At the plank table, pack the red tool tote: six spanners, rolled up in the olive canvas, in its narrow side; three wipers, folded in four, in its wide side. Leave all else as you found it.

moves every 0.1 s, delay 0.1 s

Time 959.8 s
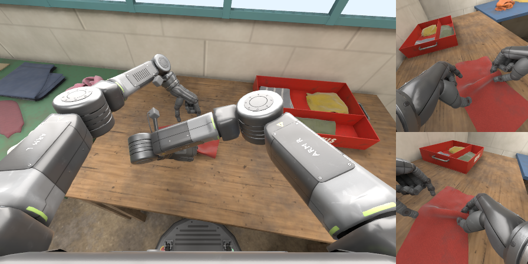C555 R491636331502587550600499498000t516541622i516556624m507545562r490543556l478542551e536571310 L491629358499591458400500502039t515490624i515416626m507456574r490460566l478461559e437570313 E500552

R501490500499499500500
R500488500e500488503
R500486500498499500500e500485504
R500487500e501487503
R501489500499499500500
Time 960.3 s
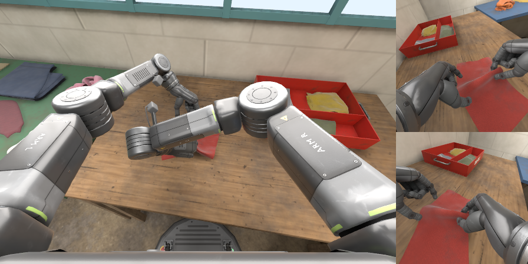C555 R491630331501588548600499499000t516541622i516556624m507545562r490543556l478542551e536566311 L491629358499591458400500502039t515490624i515416626m507456574r490460566l478461559e437570313 E500552

R501492500
R501495500499500500500
hold
hold
R501499499
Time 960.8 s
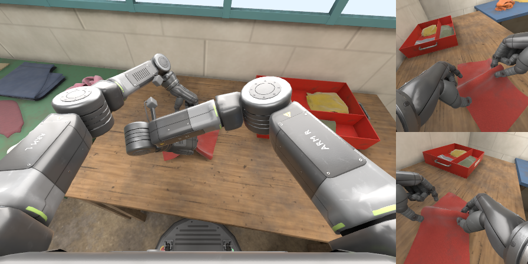C555 R491628332501588547600499500000t516541622i516556624m507545562r490543556l478542551e537564311 L491629358499591458400500502039t515490624i515416626m507456574r490460566l478461559e437570313 E500552

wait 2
L501501498
L500504496
L500507495
L500508494
L500509493
L499509494t500498500i500502500
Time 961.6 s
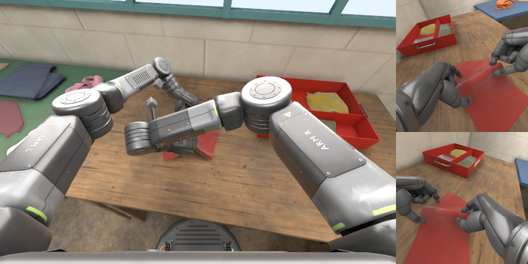C555 R491628332501588547600499500000t516541622i516556624m507545562r490543556l478542551e537564311 L491632356499591458400500502039t515490624i515416626m507456574r490460566l478461559e436572313 E500552

L500506495t501491499i501509499m500500498r500500499l501500499
L501503497t500497500i500503500m499500500r500499500l501500500
L501501498t500501500i500499500r500500501l500500501
Lm500500501r500500501l500500501
Li500498500
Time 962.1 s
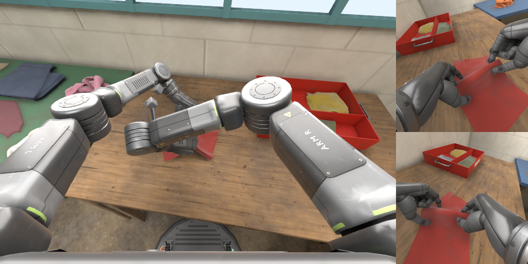C555 R491628332501588547600499500000t516541622i516556624m507545562r490543556l478542551e537564312 L491635355499591458400500502033t515486624i515420625m506456574r490460566l479461559e434574312 E500552

Lt500497500i500503500
Lt501490499i501510499m500500498r500500498l500500499
Lt500496500i500503500m499500500r500500499l501500500
Lt500501500i500498500m500500501r499500500l501500500
Lt499501500i499498500m500500501r500500501l500500501
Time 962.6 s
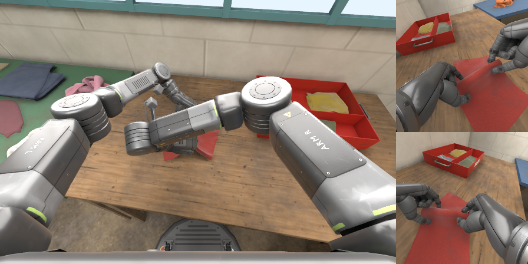C555 R491628332501588547600499500000t516541622i516556624m507545562r490543556l478542551e537564311 L491635355499591458400500502027t515482624i516424625m506456574r490460565l479461559e434574312 E500552

hold
Lt500500501i500501500
Lt501495500i501506500m500500499r500500499l500500499
Lt500498500i500501500m501500500r499500500
Lt500495499i500503500m500501500r499500500
Lt501488498i501510498m500500498r500500498l501499498
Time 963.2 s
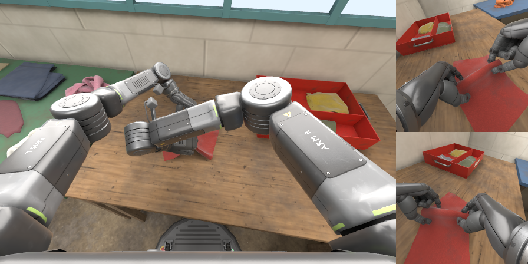C555 R491628332501588547600499500000t516541622i516556624m507545562r490543556l478542551e537564311 L491635355499591458400500502024t515480624i515426625m507456574r490460566l478461559e434574312 E500552

Lt501481496i502518496m500500497r501500497l501500497
Lt501481495i502519495m500500497l501499497
Lt501487497i501512497m500500497r500500497l501500498
Lt501492498i501508498m500500497r500500497l500500498
Lt500497500i500502500m500500497l500500498
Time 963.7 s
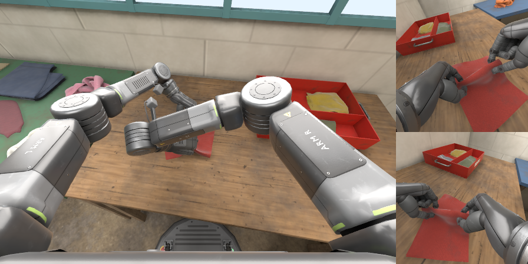C555 R491628332501588547600499500000t516541622i516556624m507545562r490543556l478542551e537564311 L491635355499591458400500502000t516461620i517444621m507457570r490460562l479460556e434574312 E500552

Lt501493498i501507498m500500497r500500497l500500498
Lt500494499i500505499m500500497l500499498
Lt501490497i501510497m500500497r500499497l500499498
Lm500500497l500499498
Lt501488496i502512496m500499498
Lt501487496i502513496r499499499l500499499
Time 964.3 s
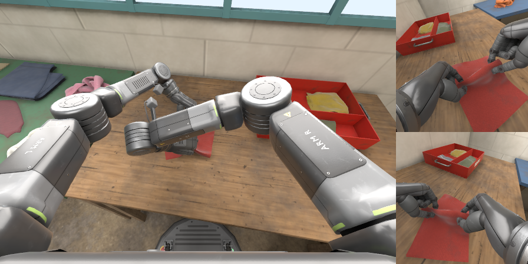C555 R491628332501588547600499500000t516541622i516556624m507545562r490543556l478542551e537564311 L491635355499591458400500502000t516460622i517445623m507456564r491459557l479459552e434574312 E500552

Lm500499499
Lt501486495i502514495r499499499
Lt502484494i503515494r500498499
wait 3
Li502516493
hold
hold
Li499516493
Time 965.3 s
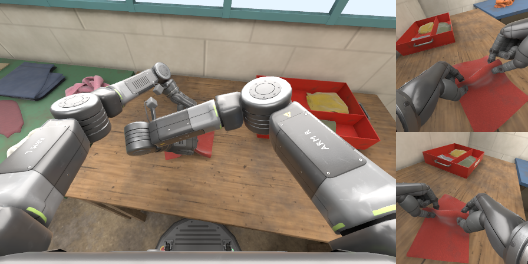C555 R491628332501588547600499500000t516541622i516556624m507545562r490543556l478542551e537564311 L491635355499591458400500502000t518460623i520445624m507455563r490457556l478458551e434574312 E500552

hold
L501498498e500496501
R501497499 L500495499t501483493
R501496499501499500500 L500491499501499500500
R501494498 L500487499502498500500
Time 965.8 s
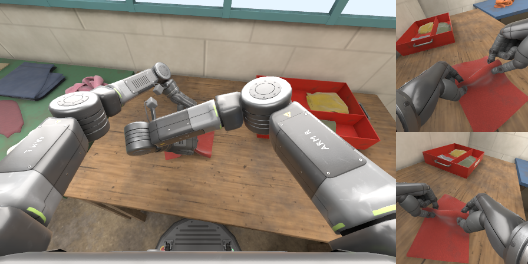C555 R491627332501588547600499500000t516541622i516556624m507545562r490543556l478542551e537564312 L491635355499591458400500502000t516460623i516445624m507455563r490457556l478458551e434572312 E500552

R502492498502499500500e502490502 L500482499502498500500
R502490498502499501500e501488502 L500478500502498500500
R502488498502498501500e502488502 L500476500502497500500
R502486498501497500500e504488502 L500475500502496500500
R503483498501496500500e504486502 L499474499502495500500
